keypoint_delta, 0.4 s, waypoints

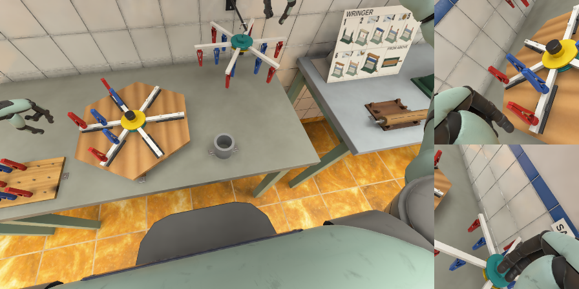R 158 236 513, 0 100 0, -71 0 70, 26, tips 13 20 105, 18 59 105, 3 59 105. L -471 405 276, 1 100 2, -31 3 -95, 12, tips 12 -22 104, 13 -57 106, 5 -36 62. Base. Camera 588, 2 88 48, 100 -2 0

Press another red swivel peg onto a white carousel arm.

R500500500497501503503501497t500500500i500500500m500500500 L414544393509500498488502493t500500500i500500500m500500500 B500500500
